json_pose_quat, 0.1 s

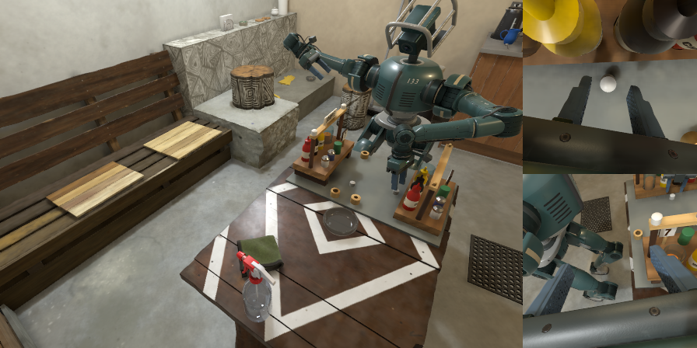R 325 -257 340, -25 79 -57, 95 30 0, 92. L 467 242 61, 2 20 -98, 100 -8 0, 44. Base. Camera 1406 485 784, -52 -58 -63, -73 68 -3
{"right": {"position": [0.325, -0.257, 0.340], "rotation": [0.377, -0.523, -0.714, -0.274], "gripper": 0.092}, "left": {"position": [0.467, 0.242, 0.061], "rotation": [0.069, -0.732, -0.674, -0.074], "gripper": 0.044}, "base": [0.000, 0.000, 0.000]}

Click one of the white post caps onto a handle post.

{"left": {"position": [0.467, 0.242, 0.057]}}
